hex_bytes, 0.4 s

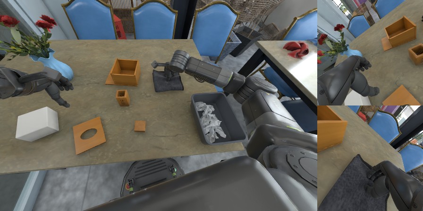R 73 475 489, -1 100 1, -9 -1 100, 21, tips 15 28 124, 21 64 125, 4 65 124, -13 59 122, -28 62 109. L -339 347 244, 0 100 1, 28 1 -96, 68, tips 15 -5 125, 21 -88 126, 4 -88 126, -13 -89 122, -27 -90 109. Base. Camera 499, 4 86 51, 100 -4 0

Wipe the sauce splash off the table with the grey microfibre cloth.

A6356C803800800800C4B8008008008008008008008008008008008008008008008008008008008008004A6800800800800800800800800800800800800800800800800800800
